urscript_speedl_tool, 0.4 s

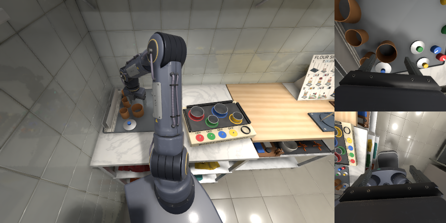R 399 253 -1, 0 100 0, 38 0 -93, 110. L -178 613 536, 1 100 0, 96 -1 -28, 84. Base. Head 68 52. Camera 717, 0 79 61, 100 0 0

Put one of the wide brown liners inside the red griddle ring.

speedl(in_tool([0.000, 0.001, 0.000, 0.00, 0.00, 0.00]), a=5) # right
rq_move(0) # right
speedl(in_tool([-0.005, -0.017, 0.024, 0.00, -0.01, -0.01]), a=5) # left
rq_move(61) # left
set_base([0.000, 0.000, 0.000])
set_head([0.00, 0.00])
